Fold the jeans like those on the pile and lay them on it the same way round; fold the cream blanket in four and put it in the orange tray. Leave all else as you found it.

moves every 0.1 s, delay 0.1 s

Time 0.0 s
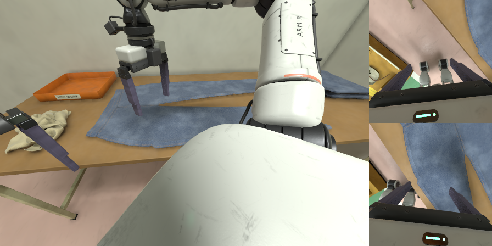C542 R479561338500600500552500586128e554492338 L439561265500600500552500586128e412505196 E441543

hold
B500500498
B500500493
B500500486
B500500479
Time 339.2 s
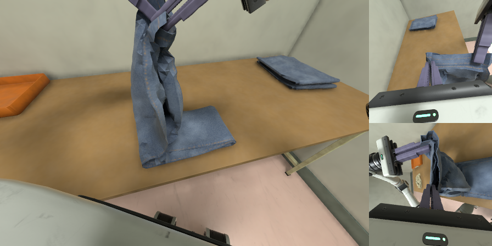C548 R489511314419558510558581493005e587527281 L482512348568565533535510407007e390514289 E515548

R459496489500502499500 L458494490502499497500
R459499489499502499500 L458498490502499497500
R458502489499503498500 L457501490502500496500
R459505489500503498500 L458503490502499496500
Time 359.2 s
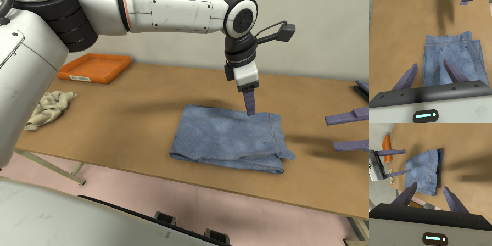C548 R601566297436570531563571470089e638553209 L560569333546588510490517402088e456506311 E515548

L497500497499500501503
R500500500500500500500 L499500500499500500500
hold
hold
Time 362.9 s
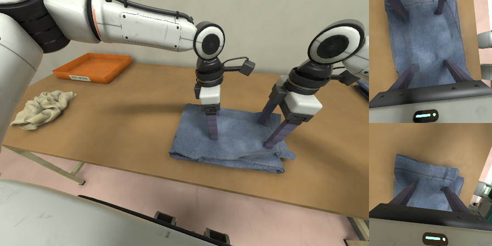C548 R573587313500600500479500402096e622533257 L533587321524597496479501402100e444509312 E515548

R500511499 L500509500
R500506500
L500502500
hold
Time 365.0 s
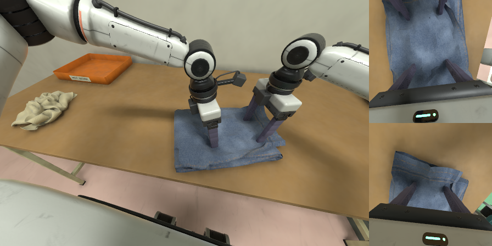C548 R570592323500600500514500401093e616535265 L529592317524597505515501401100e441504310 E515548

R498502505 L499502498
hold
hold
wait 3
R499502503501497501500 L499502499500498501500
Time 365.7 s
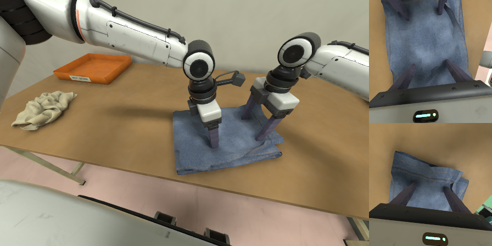C548 R569592324500600499516499401095e615535265 L529592317524597504517500401100e441504310 E515548

R498502506501495501500 L499502498500496501500e503493497
R496503509501492500500 L498502496500493500500
R494503512500489500500 L498502495500490500500
R492502514500487500500 L497502495500487500500
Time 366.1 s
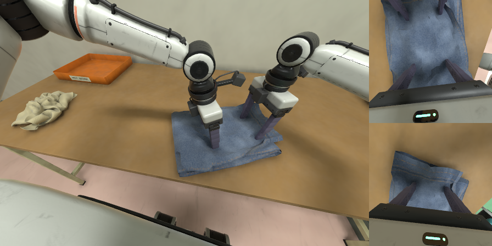C548 R568592326500600500525500403095e612535268 L528592316524597506525500403100e441502309 E515548

R491502514501486500500 L498502494500486501500
R491502514501486500500 L498502494500486501500
R490503515501486500500 L498502495500486500500
R489503515501485500500 L499502495500487500500
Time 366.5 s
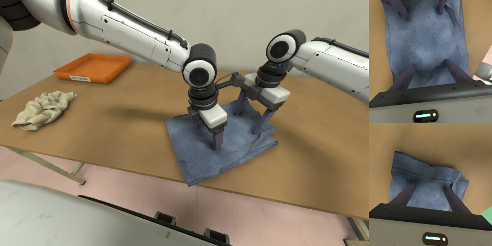C548 R565592332500600499543499410095e606535272 L527592314522597512544501410100e443498307 E515548

R488502515501485501500 L500502495500487501500e510490494
R489502514500486501500 L501502495500486501500e512489493
R488502514500486500500 L501502495500486500500e511490494
R487502513501485500500 L500502496499486500500e511492494
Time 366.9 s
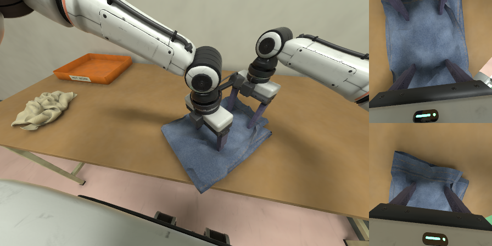C548 R560592337500600499561499421095e599534276 L527592312519597516562501421100e447494304 E515548

R486503512501485501500 L501502496499486500500
R486503511501485501500 L502502495500486500500
R485502510501485500500 L501502494500486501500
R485502509501486500500 L501502494500486501500
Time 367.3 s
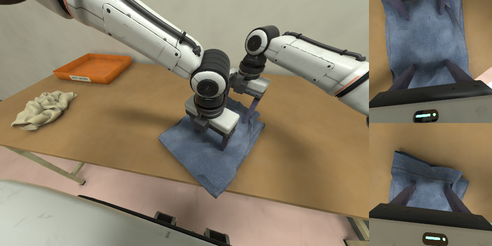C548 R554592342500600499577499436095e593534280 L528592311516597519577500436100e452490302 E515548

R484503508501486501500 L502502495500486500500
R484503508501485501500 L503502495500486500500
R484503507500485501500 L503502495499486500500
R483502507500485500500e484496504 L503502496499487500500
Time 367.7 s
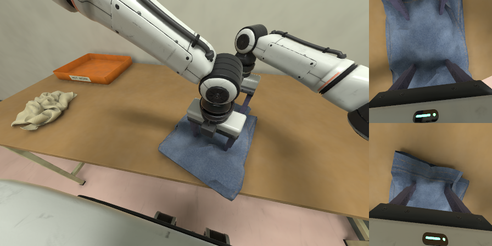C548 R548592345500600500588499453095e586534282 L529592309511597522589501454100e457488299 E515548

R483502506501486500500 L503502497500487500500
R484502505501486501500 L503502497500487501500
R486503504500487501500 L504502498500488501500e514496493
R487503504500490501500 L503502498500490500500
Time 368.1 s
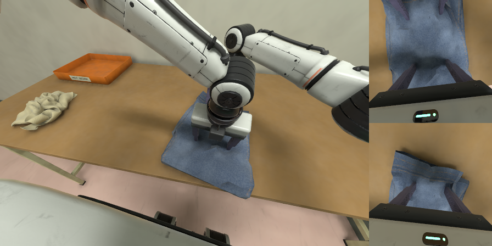C548 R543592347501600500595499469095e582533283 L530592308507597524595501470100e461487298 E515548

R489502503500492501500 L502502499500493500500
R493502502500494501500 L502502499499496500500
R495503501 L501502499499498500500
hold
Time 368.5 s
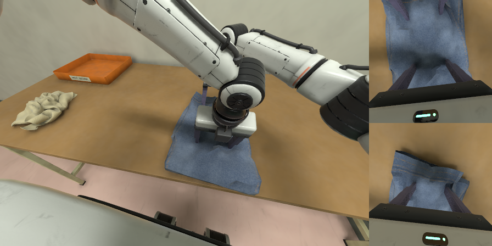C548 R539592348501600499598499481095e577533284 L531592308504597524598500481100e464486296 E515548

R498502501
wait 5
B499500500
B497500501
B496500501
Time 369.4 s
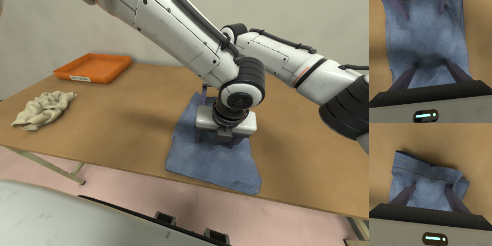C548 R539592348501600500598499481095e577533284 L531592308504597524598500481100e464486296 E515548

B495500501
B494500501
B493500502
B493500502
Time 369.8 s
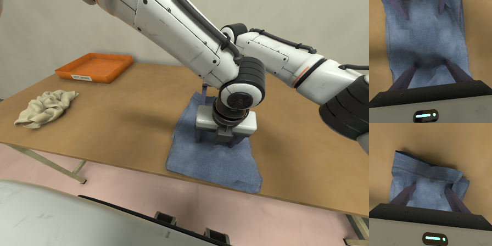C548 R539592348501600500598499481095e577533284 L531592308505597524598500481100e464486296 E515548

B492500502
B491500502
B491500502
B491500502
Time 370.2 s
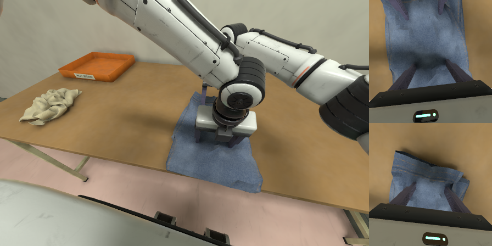C548 R539592348501600500598500481095e577533284 L531592308505597524598500481100e464486295 E515548

B490500503
B489500503
B489500503
B490500502
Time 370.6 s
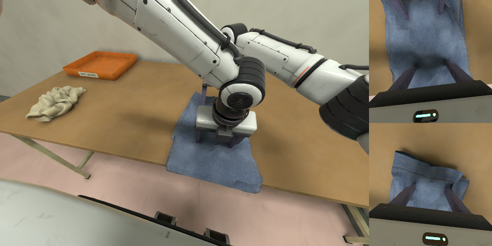C548 R539592348501600500598500481095e577533284 L531592308505597524598500481100e464486295 E515548

B490500502
B489500503
B489500503
B490500503
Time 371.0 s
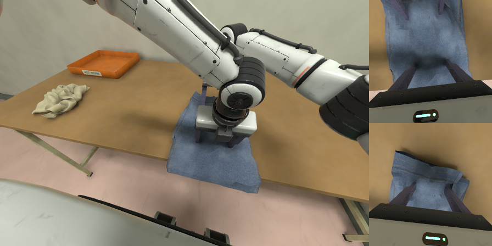C548 R539592348501600500598500481095e577533284 L531592308505597524598500481100e464486295 E515548

B491500502
B492500502
B492500502
B493500502
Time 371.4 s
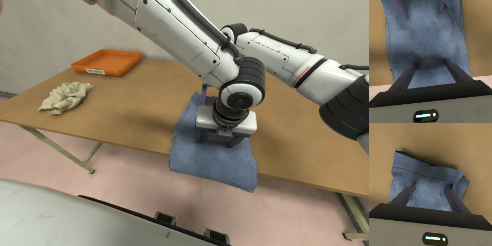C548 R539592348501600500598500481095e577533284 L531592308505597524598500481100e464486296 E515548

B493500502
B494500501
B495500501
L500502499 B496500501
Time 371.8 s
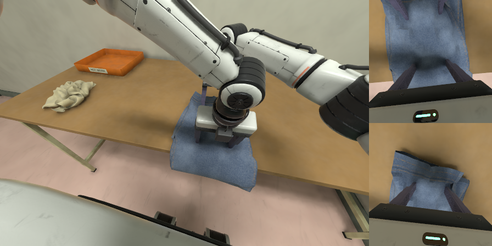C548 R539592348501600500598500481095e577533284 L531592308505597524598500481100e464486296 E515548

hold
B499500500
B498500500
B492500502
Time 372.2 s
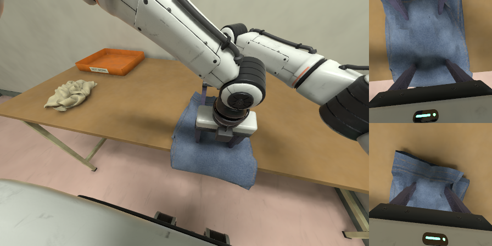C548 R539592348501600500598500481095e577533284 L531592308505597524598500481100e464486296 E515548

L499502498500500501500 B483500505
B479500506
B485500503
hold
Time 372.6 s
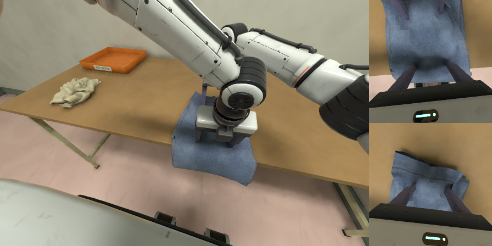C548 R539592348501600500598500481095e577533284 L531592308504597525598500482100e465486296 E515548

L500503501499500501497
L500502500499500501490
L500501499500501500490
R500503500 L500502500500501500490
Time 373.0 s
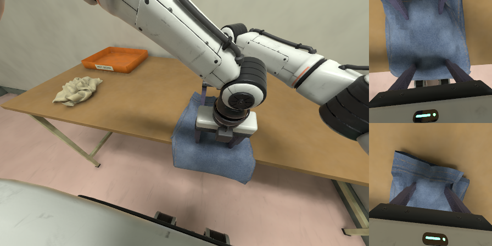C548 R538592348500600500598500481095e577533284 L531592307504597524598500482100e464486296 E515548

hold
L500502500500500501509
hold
hold
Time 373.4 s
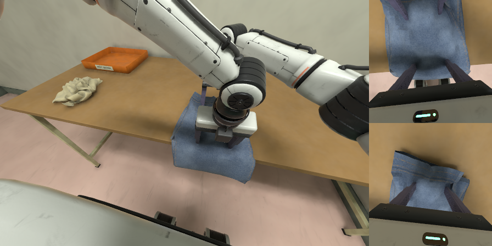C548 R538592348500600500598500481095e577533284 L531592307504597524598500481099e465486296 E515548

hold
hold
R500501500 L500500500500500500500
hold
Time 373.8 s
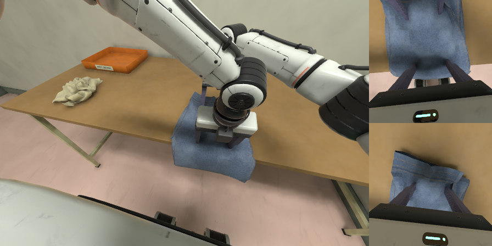C548 R538592348500600500598500481095e577533284 L531592307504597524598500481099e464486296 E515548

hold
hold
hold
hold
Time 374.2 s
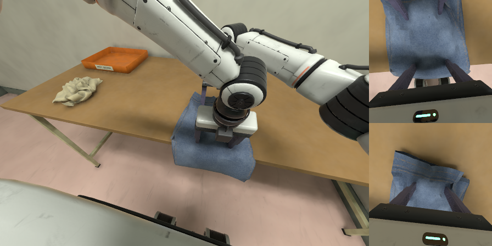C548 R538592348500600500598500481095e577533284 L531591307504597524598500481100e464486296 E515548

hold
hold
hold
hold
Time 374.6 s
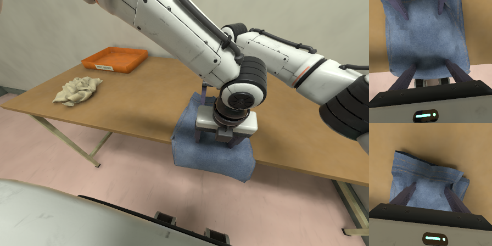C548 R538592348500600500598500481095e577533284 L531592307504597524598500481100e464486296 E515548

hold
hold
hold
hold
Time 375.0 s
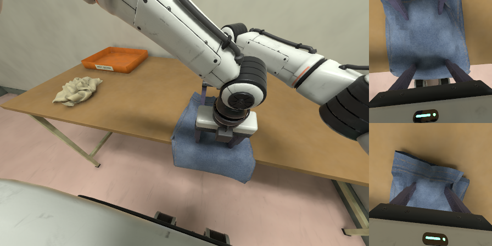C548 R538592348500600500598500481095e577533284 L531592307504597524598500481100e464486296 E515548

hold
hold
hold
hold
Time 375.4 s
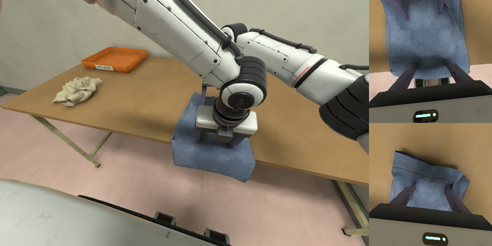C548 R538592348500600500598500481095e577533284 L531592307504597524598500481100e464486296 E515548

hold
hold
hold
L500500501
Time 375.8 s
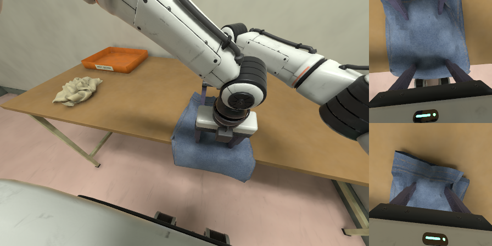C548 R538592348500600500598500481095e577533284 L531592307504597524598500481100e464486296 E515548

R500501500 L500497501
L501494500
R500499500 L501492500
R500497500 L500488501
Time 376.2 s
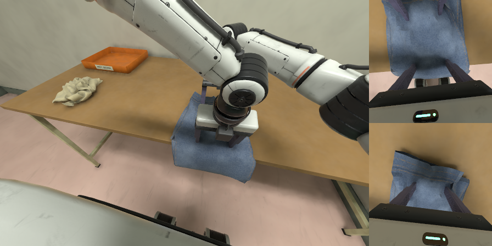C548 R538592348500600500598500481095e577532284 L531590307504597524598500481100e463486295 E515548

R500494501 L500485500
R500488501 L500483500
R500483500 L500483500
R500479500 L500483500
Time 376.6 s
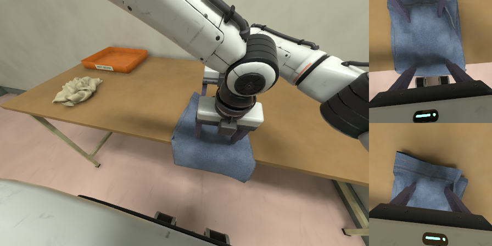C548 R538588348500600500598500481095e576530284 L531583307504597524598500481100e460484294 E515548

R500479500 L500486500
R500487500 L500492500
hold
R500500500
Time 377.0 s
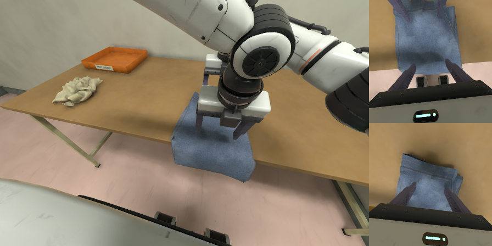C548 R538581348500600500598500481095e575527284 L531578307504597524598500481100e459483294 E515548

hold
hold
hold
hold
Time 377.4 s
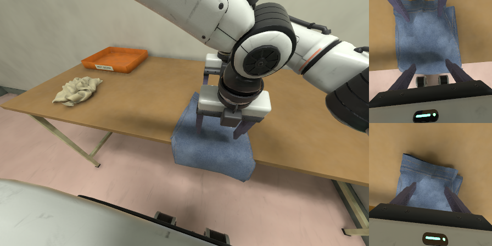C548 R538581348500600500598500481095e575527284 L531578307504597524598500481100e459483294 E515548

L500501500
hold
hold
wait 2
B496500500
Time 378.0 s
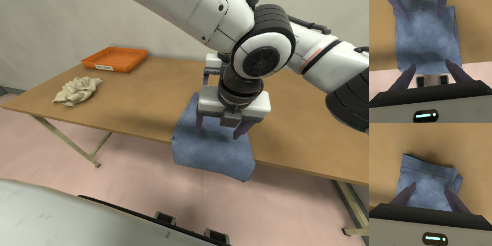C548 R538581348500600500598500481095e575527284 L531578307504597524598500481100e459483294 E515548

B485500500
B471500500
B457500500
B447500500
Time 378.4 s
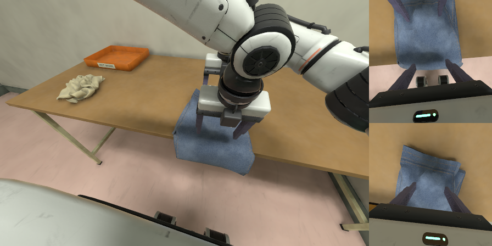C548 R538581348500600499598500481095e576527286 L531578307504597524598500481100e460483296 E515548

B443500500
B446500500
B453500499
B463500499
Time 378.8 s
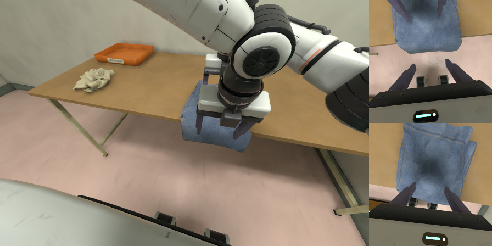C548 R538581348500600500598500481095e576527287 L531578307504597524598500481100e460483297 E515548

B477500500
hold
hold
hold
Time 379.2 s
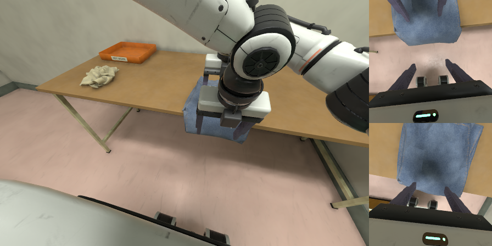C548 R538581348500600500598500481095e575527284 L531578307504597524598500481100e459483294 E515548

hold
hold
hold
R509499497502497498503 L494500508502503502500
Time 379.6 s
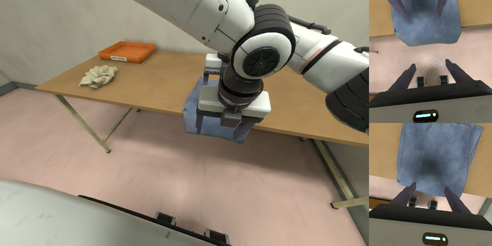C548 R538581348500600500598500481095e575527284 L531578307504597524598500481100e459483294 E515548

R518497494504493496500 L486500517505506503500
R528496491505490494500 L480500526507509505500
R533495489506488492504 L476499531508512506503
R536496488507487491500 L474500533509513507500e484498500
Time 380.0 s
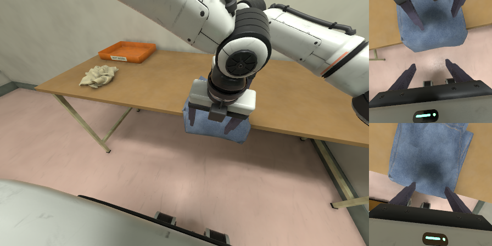C548 R549579344508599508600492495099e589527280 L523578318502595533595509469100e453483295 E515548

R534496488507487491500 L475500532510513507500e486496498
R532497489507487491500 L477499531510513507500e486497499
R531497490507487491503 L477500529510512507500e486499499
R529498490507487491500 L478501527510512507500e487499499
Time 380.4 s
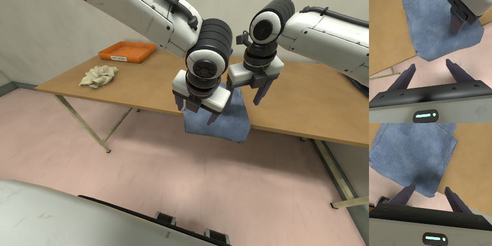C548 R564578339519596523597478513102e604526272 L512578331500589546585524454103e447482295 E515548

R528498490507487491500 L480500525510513507500
R525498491507487491500 L481500522509513507500e484503503
R523498492506487491500 L481501519509512507503e481509507
R520498492506487491500 L483501516510512507500e480512508
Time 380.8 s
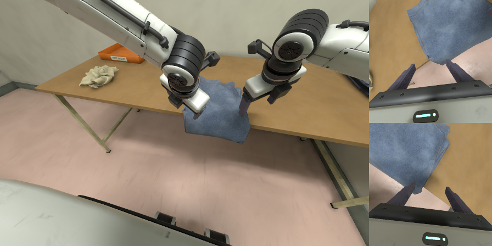C548 R575577335525589538588463529102e616526263 L504579341501582558571540442103e439484296 E515548

R517499492507487492505 L485501513510512507504e481513508
R514499493507487492500 L486501509510512507500e480513507
R513500494507487491508e517500479 L487502506509513506500e480514507
R511503494507487491500 L487505505509513507500e480516508
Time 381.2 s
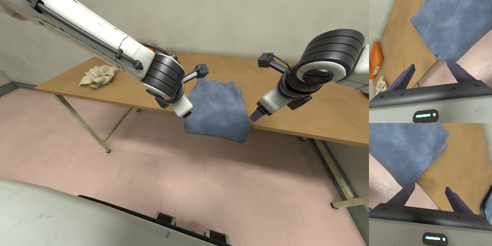C548 R581577332528581552575448540110e624526254 L497579345506573568555555437107e430490299 E515548

R510505493508487491500 L488506504510512507505e481520509
R510509493507487492500 L489508504510512506500e480522508
R509511493507487492505 L489510503509513506503e479522506
R508513493507487491500 L489512503509513507500e479525506
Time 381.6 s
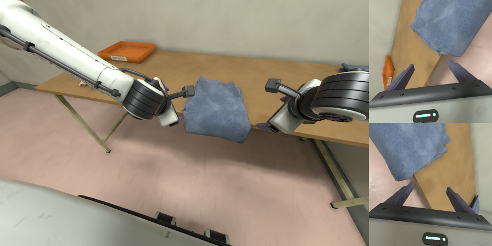C548 R586580329526570566559434547115e631530243 L492583347513563576536569437115e421499303 E515548

R508515492507486491503 L490512503510512507503e479528506
R507516493508486492500 L491513502510512507500e478529505
R506517493508487492500 L492514501509513506500e477529501
R505517493507487491500 L493514501509513506500e476529498
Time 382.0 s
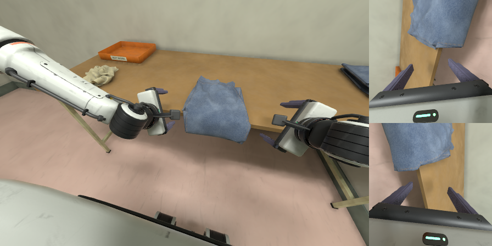C548 R589587326519559579539422549118e637536230 L488589348522554581517580443118e411511304 E515548

R504517494507487491506 L494514501509513507506e476530496
R503517495508487492500 L495514501510513507500e476529494
R502516496508487492500 L496514501510513506500e476528491
R502515496508486491500 L497513500509513506500e479525489
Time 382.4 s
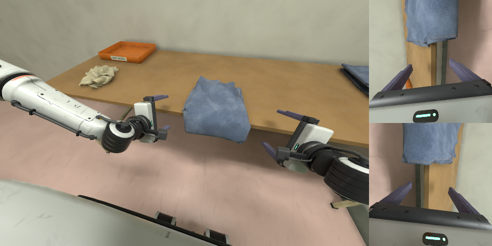C548 R590594324510547587519413545124e639541219 L486595348533545583498588453124e401523302 E515548

R501513497508487491504 L498511500509512506504e479522488
R500512499508489492500 L500510500510511505500e483524489
R499510501510491494500 L501509501511509502500e487525491
R498507501513494497500 L502507501513505498500
